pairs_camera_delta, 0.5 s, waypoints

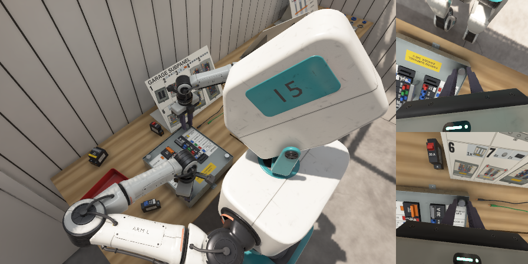R -54 -35 1102, 1 60 80, 73 -55 40, 30. L -37 247 890, 1 60 80, -20 78 -59, 31. Base. Camera 946, -1 -60 -80

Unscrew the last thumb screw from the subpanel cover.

R: position x=+0 y=+1 z=+1 rotation rx=+0.8 ry=+40.7 rz=+54.6 | L: position x=-1 y=+0 z=+1 rotation rx=+0.9 ry=+41.0 rz=+54.4 | base forward=+0 left=+0 turn_left=+0.0
